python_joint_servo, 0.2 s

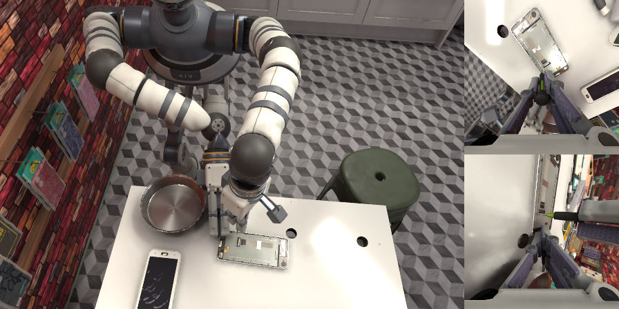R joints 138 -16 65 74 54 64 10, 579 156 23, 82 11 -56, 55 8 83, 0. L joints 151 11 38 39 -35 -90 -113, 582 201 91, -1 -4 -100, 80 -60 1, 10. Torso joints 308. Camera 891 196 745, -59 -3 -81, -8 100 2
right.servo_j([2.402, -0.274, 1.140, 1.292, 0.941, 1.124, 0.177])
right.gripper.move(0.000)
left.servo_j([2.635, 0.192, 0.669, 0.686, -0.611, -1.572, -1.978])
left.gripper.move(0.010)
torso.move(0.308)

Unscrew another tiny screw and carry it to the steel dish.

right.servo_j([2.392, -0.278, 1.135, 1.283, 0.945, 1.119, 0.172])
left.servo_j([2.606, 0.224, 0.794, 0.691, -0.731, -1.591, -2.449])
left.gripper.move(0.000)
torso.move(0.309)
